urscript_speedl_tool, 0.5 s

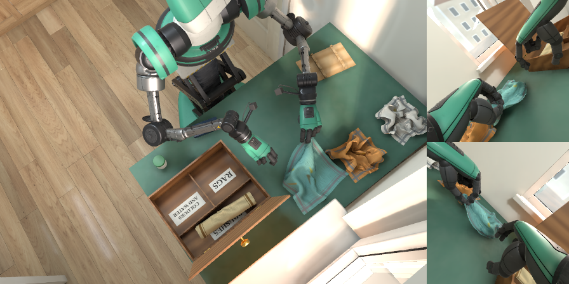R 40 1299 403, 15 98 -11, 76 -19 -62, 55, tips 15 12 124, 23 82 126, 6 82 125, -10 40 66, -21 39 60. L 189 1296 467, 2 92 -39, -3 39 92, 0, tips 16 -44 121, 23 -54 124, 5 -54 124, -10 -43 56, -22 -42 51. Base. Camera 2203, -11 93 34, 99 12 0

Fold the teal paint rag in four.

speedl(in_tool([0.013, -0.071, -0.013, -0.09, 0.04, -0.26]), a=5) # right
rq_move(128) # right
set_thumb([0.000, 0.004, 0.000]) # right
set_index([0.000, -0.005, 0.000]) # right
set_middle([0.000, -0.005, 0.000]) # right
set_ring([0.000, 0.000, 0.000]) # right
set_little([0.000, 0.000, 0.000]) # right
speedl(in_tool([0.039, 0.056, -0.070, 0.04, 0.06, 0.16]), a=5) # left
rq_move(255) # left
set_thumb([0.000, 0.000, 0.000]) # left
set_index([0.000, 0.000, 0.000]) # left
set_middle([0.000, 0.000, 0.000]) # left
set_ring([0.000, 0.000, 0.000]) # left
set_little([0.000, 0.000, 0.000]) # left
set_base([0.000, 0.000, 0.000])
